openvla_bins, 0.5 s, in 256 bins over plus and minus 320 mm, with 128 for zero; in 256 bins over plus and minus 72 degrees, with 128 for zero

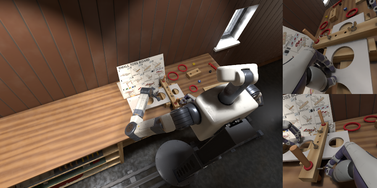R 331 67 1511, -78 45 43, -17 -82 55, 0, tips 13 41 124, 17 48 125, 7 45 63, -10 43 56, -22 42 51. L 111 12 1533, 1 47 88, -59 71 -37, 13, tips 16 -33 124, 21 -61 126, 4 -61 125, -13 -62 122, -27 -64 109. Base. Camera 1362, 6 -54 -84

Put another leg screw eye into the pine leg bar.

127 128 128 123 129 127 0 128 128 128 128 128 128 128 128 128 128 128 128 128 128 128 128 128 128 128 128 128 70 128 128 128 128 128 128 128 128 128 128 128 128 128 128 128 128 128 128
